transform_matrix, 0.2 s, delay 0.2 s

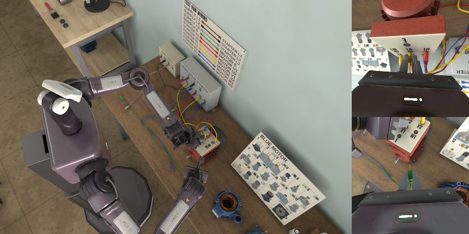R 510 -217 205, 35 44 -82, 78 -62 0, 11. L 613 -67 191, 75 0 -67, 0 100 0, 11. Base. Camera 250 -576 1520, 18 45 -87, 93 -38 0
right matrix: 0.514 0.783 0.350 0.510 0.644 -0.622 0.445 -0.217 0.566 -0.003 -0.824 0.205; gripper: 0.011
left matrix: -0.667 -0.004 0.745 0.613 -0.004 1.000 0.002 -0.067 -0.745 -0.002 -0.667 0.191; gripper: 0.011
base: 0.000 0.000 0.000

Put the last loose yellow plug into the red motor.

right matrix: 0.515 0.783 0.349 0.510 0.645 -0.622 0.444 -0.217 0.565 -0.004 -0.825 0.205; gripper: 0.000
left matrix: -0.674 -0.001 0.739 0.611 -0.002 1.000 -0.001 -0.067 -0.739 -0.003 -0.674 0.170; gripper: 0.000
